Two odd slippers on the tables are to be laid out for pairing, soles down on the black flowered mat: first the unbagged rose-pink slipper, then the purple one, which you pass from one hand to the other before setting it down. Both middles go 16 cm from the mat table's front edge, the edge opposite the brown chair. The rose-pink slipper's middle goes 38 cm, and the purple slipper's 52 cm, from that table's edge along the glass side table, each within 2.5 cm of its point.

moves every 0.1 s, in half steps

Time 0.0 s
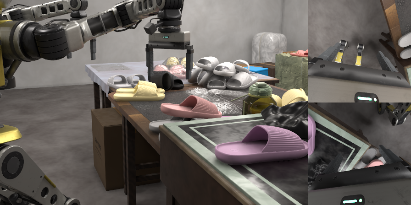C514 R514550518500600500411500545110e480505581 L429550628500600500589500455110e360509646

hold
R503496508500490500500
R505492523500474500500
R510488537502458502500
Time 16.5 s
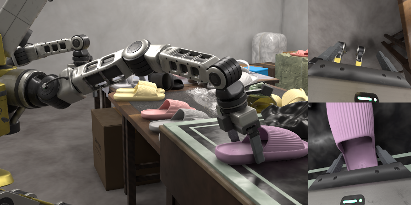C514 R561589466533594511532500405093e495535513 L429588628500600500589500455110e361548646

R500500500500500500490
R500500500500500500490
R500500500500500500490
R500500500500500500490
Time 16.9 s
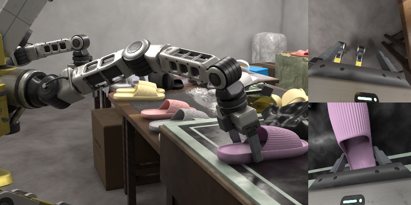C514 R561589466532594511532500405079e495535513 L429588628500600500589500455110e361548646

R500500500500498500490
R500500500500498500490
R500500500500500500490
R500494500500500500490
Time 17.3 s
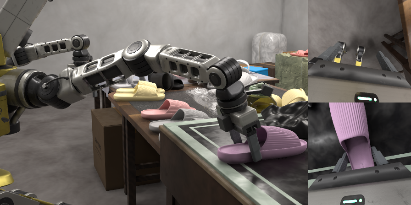C514 R561589466532594511532500405069e495535513 L429588628500600500589500455110e361548646

R500470500500500500490
R500444500500500500490
R500434502500500500490
R500444500500500500490
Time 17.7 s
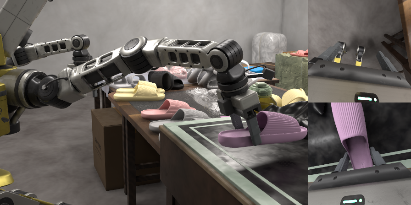C514 R561578466532594511532500405060e493533511 L429588628500600500589500455110e361548646

R500466500500500498490
R500488500500500498490
R500498500500500500490
R500502500500500500490
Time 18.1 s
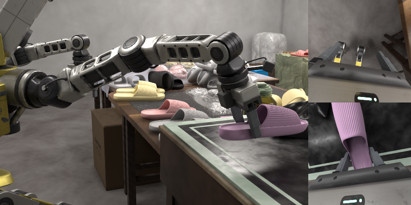C514 R561575466532594511532500405057e492532510 L429588628500600500589500455110e361548646

R500502500500500500490
hold
hold
R495490524498490500500
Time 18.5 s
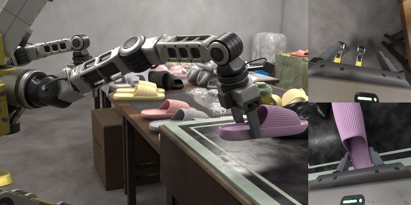C514 R561575466532594511533500406055e492532510 L429588628500600500589500455110e361548646

R490484551494478503500
R487478573491470505500
R485478581491466505500
R480476586493464505500
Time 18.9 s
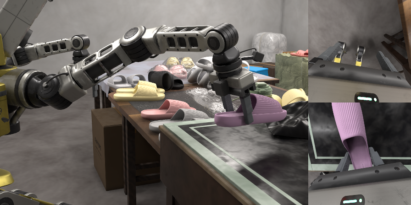C514 R559571480527595512551496414055e492526524 L429588628500600500589500455110e361548646

R478478588493464507500
R476482586493464507500
R474484586493464505500
R472484585495462505500
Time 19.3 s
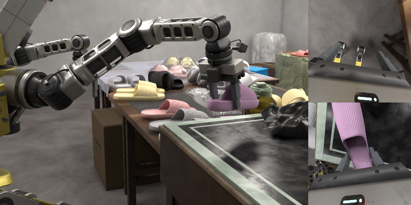C514 R552567501518597513575494434055e489521540 L429588628500600500589500455110e361548646

R472486585495462505500
R470488585497464506500
R468490585497464506500 L500500500500502498500
R468492583497464506500 L502496502497512490500
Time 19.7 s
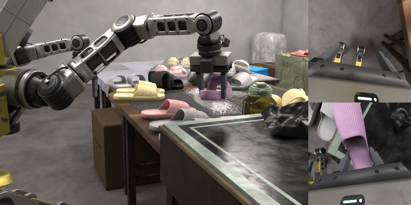C514 R546565520510598514591496459055e483518554 L429588628501600500589499454110e360548646

R466492585499462506500 L505490507492522481500
R464494584499462506500 L505484509491532475500
R462496582499464506500 L507482507492538469500
R460498582501464506500 L509480507492538465500
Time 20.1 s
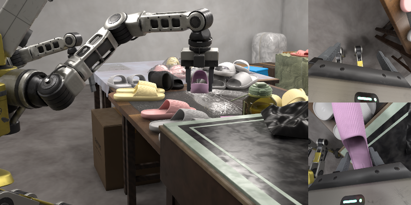C514 R538564538502599515599500486055e475516565 L430585630521597491572478434110e353552650

R460498582502462504500 L509480507494538463500
R460500582502462504500 L509480507496538463500
R458502582504464504500 L509480509498538464500
R459504580504464504500 L511478507500536462500
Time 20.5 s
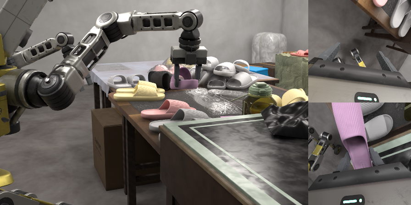C514 R529564557495599516599503515055e466516574 L433580632543588479541460418110e344559653

R457504580504464504500 L513478506503534460500e465532508
R455506579505464507500 L515478506505532458500
R453506577507462505500 L515478506507532457500
R451508577507462505500 L518478504509530457500
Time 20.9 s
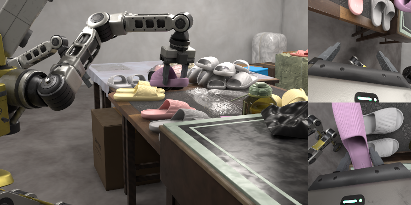C514 R519566574486598517590505542055e457516581 L436575633562572469506456410110e338567655

R451510577507464505500 L518478502511526457500
R451514575507464505500e462496516 L520480500513524455500
R447516572507464505500e461488506 L522484499513524453500
R446516570510464503500e462482498 L523486497515522453500
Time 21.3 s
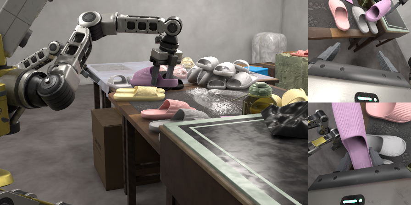C514 R507569590478596517575506566055e448515585 L440571633577551462476469408110e335577654

R446518568512464503500e466484498 L523488495517520454500
R444520564511464505500e469492504 L523490493517516454500
R444524562509466505500e473494503 L523492493517514454500
R452522551508472503500e480490496 L517494492515510461500
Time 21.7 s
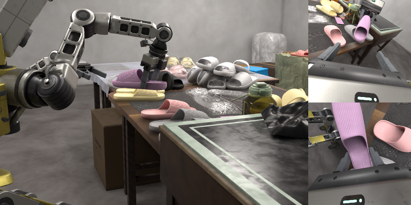C514 R495574604471594517555502584055e441513585 L445569631586528457458492410110e336588650

R464514536508480503500e487492494 L513496495509506471500
R482506518506490503500 L506498497506504485500
hold
R500498500
R500498500500500500500
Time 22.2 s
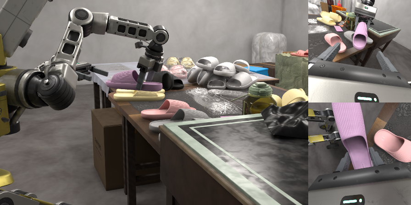C514 R492576608469593518549500587055e439512584 L446568631588521456455500411110e336593648

L502500498500500500500
L519504488
L539510480
L549512474
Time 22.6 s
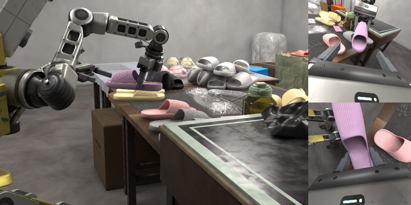C514 R492575608469593518549500587055e439512584 L452570628587521456455500411110e340593648

L552512472
L554514470
L553512474
L547512477
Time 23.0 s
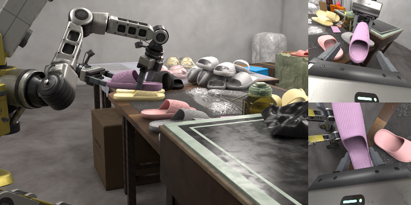C514 R492576608469593518549500587055e439512585 L464572622587521456455500411110e350593645

L537508480
L519506488
L506502497
hold
